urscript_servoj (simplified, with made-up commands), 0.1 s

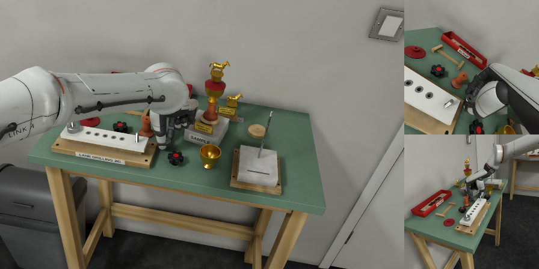R joints 17 31 79 18 43 -57, 788 -131 883, 5 0 -100, 98 18 5, 23, tips 21 42 177, 34 84 179, 9 88 178, -14 57 93, -30 56 85. Torso joints 370. Camera 79 -402 1513, 76 18 -62, 31 -94 11
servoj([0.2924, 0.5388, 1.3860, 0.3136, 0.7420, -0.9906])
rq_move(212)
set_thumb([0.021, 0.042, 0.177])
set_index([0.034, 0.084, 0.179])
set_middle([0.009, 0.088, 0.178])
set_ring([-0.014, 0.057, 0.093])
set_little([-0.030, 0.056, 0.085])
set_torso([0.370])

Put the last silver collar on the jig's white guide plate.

servoj([0.2924, 0.5397, 1.3891, 0.3187, 0.7377, -0.9934])
rq_move(242)
set_thumb([0.021, 0.045, 0.176])
set_index([0.034, 0.081, 0.178])
set_middle([0.009, 0.087, 0.177])
